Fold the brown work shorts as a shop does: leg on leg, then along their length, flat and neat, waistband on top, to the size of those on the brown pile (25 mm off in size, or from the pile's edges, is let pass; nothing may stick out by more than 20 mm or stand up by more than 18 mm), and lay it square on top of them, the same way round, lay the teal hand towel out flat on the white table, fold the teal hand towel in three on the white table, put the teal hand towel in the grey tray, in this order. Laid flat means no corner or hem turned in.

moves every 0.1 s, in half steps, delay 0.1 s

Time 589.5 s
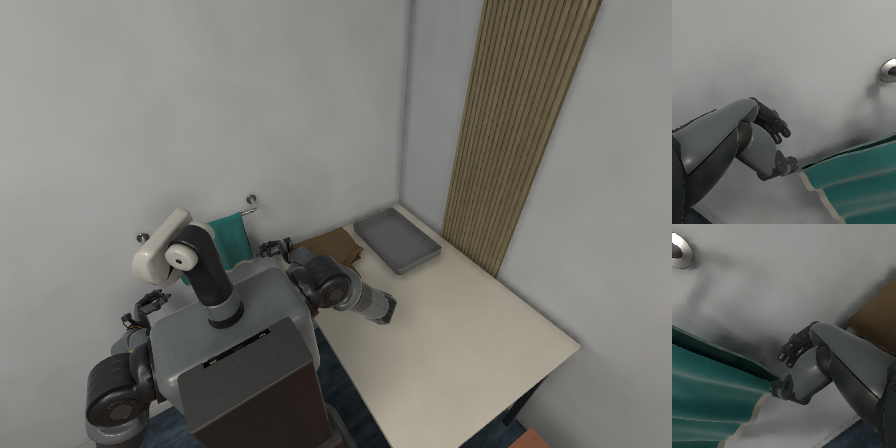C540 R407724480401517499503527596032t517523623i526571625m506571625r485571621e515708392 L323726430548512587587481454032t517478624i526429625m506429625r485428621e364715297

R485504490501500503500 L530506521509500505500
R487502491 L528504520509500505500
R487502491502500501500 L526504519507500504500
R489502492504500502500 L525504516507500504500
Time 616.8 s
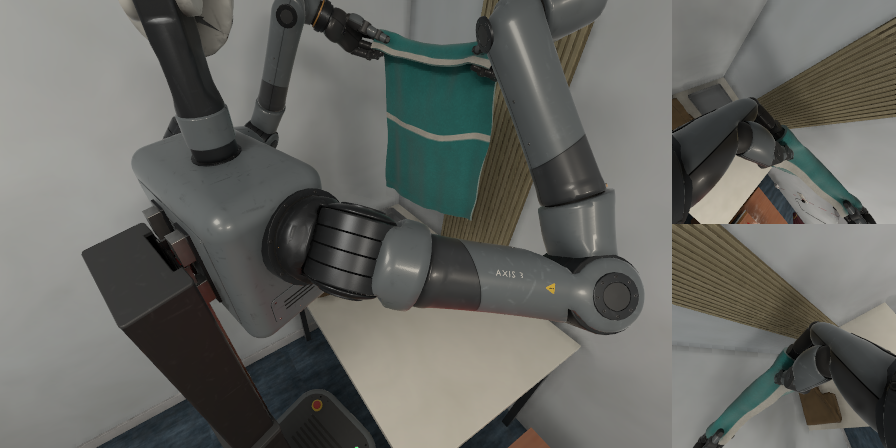C540 R571539410458522588577561521000t516537624i524549625m506550626r487548621e567585303 L531539456582522447469440427000t515462624i524450625m506449625r487452621e446596461

B503499452
B503499457
Rt507538480 L497498501 B503499463
B502499470
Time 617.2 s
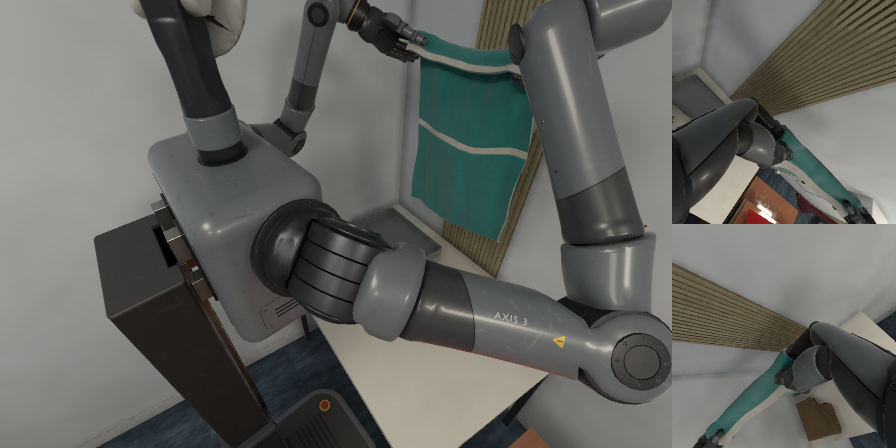C540 R580539393471522593579561511000t516538624i524549625m506550626r487548621e562585288 L547539443573522436459440432000t515462624i524450625m506449625r487452621e462596461

R499500502 L498500504 B501499477
R498498504 L496500503 B501499484
R495498504 L494500503500498500500 B501499489
hold
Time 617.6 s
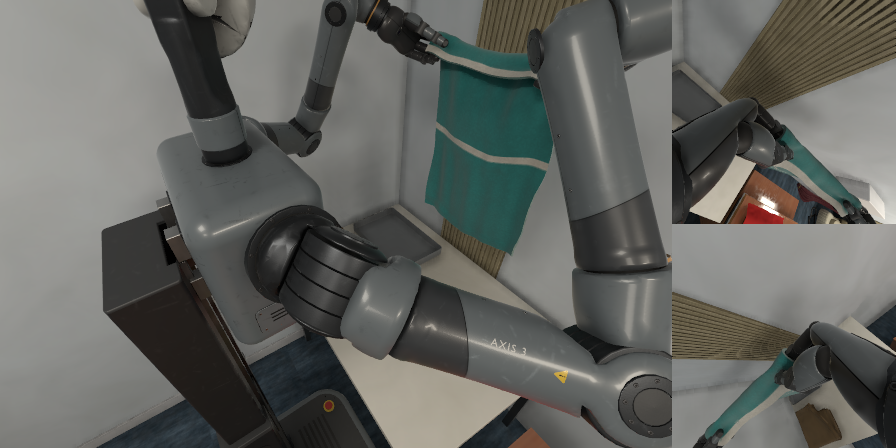C540 R584539385477522595579561505000t515538624i524549625m506550626r487548621e560585283 L554539437569522431454440435000t515462624i524450625m506449625r487452621e469596460

hold
B500500500
hold
hold
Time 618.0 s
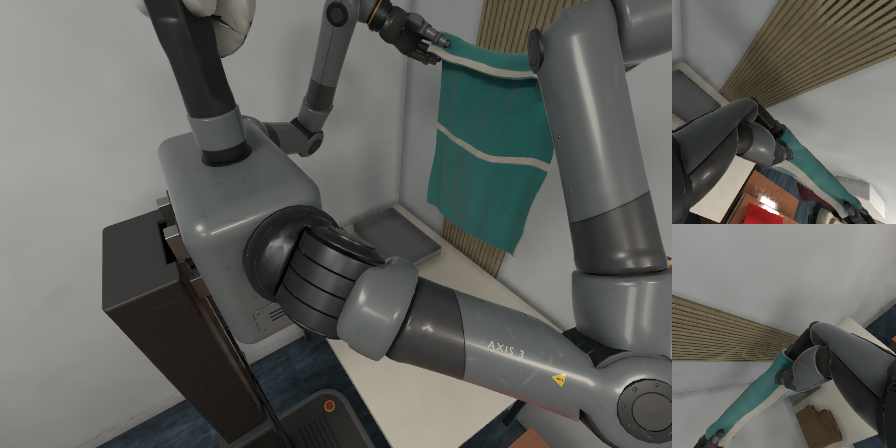C540 R584539384477522595579561505000t515538624i524549625m506550626r487548621e560585282 L554539437569522431455440434000t515462624i524450625m506449625r487452621e469596460

hold
hold
hold
hold
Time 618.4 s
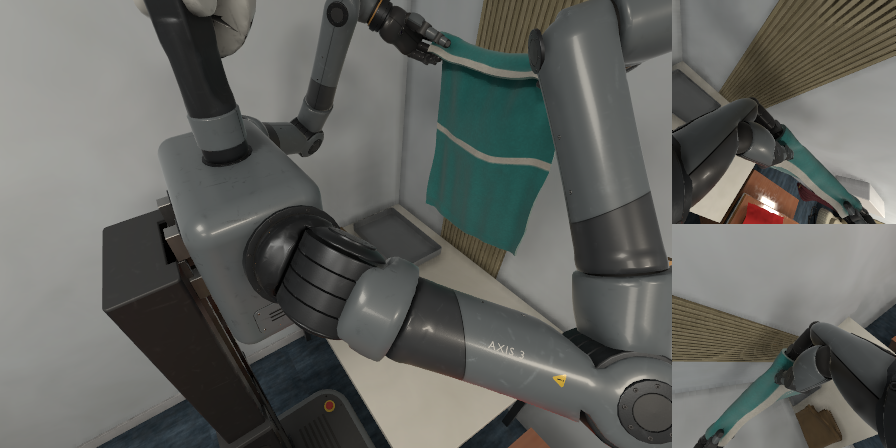C540 R584539384477522595579561505000t515538624i524549625m506550626r487548621e560585282 L554539437569522431455440434000t515462624i524450625m506449625r487452621e469596460

hold
hold
hold
hold
